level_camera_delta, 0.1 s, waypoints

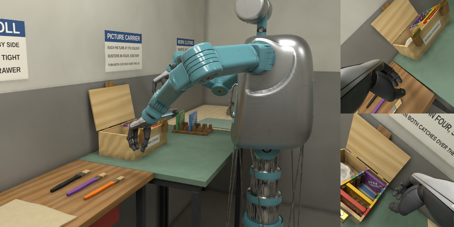R -52 227 1716, 0 99 -12, -91 5 41, 17, tips 15 31 124, 21 63 126, 5 63 125. L -115 355 1201, -5 100 4, 79 7 -60, 16, tips 15 -31 124, 21 -63 125, 4 -63 126. Base. Camera 465, 0 18 98, 100 -1 0

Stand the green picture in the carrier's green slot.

R556501613501497505499t500501500i500499500m500500500 L500499500500499500501t500500500i500500500m500500500 B500500500
